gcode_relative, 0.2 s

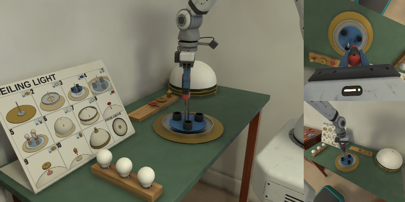R 521 -65 188, 0 0 -100, -49 87 0, 31. Base. Camera -10 744 497, 61 -70 -37, -76 -65 -1

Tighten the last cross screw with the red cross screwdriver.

G91 G1 X0.0 Y-0.1 Z0.0 A0.5 B0.1 C-22.7 S21.5
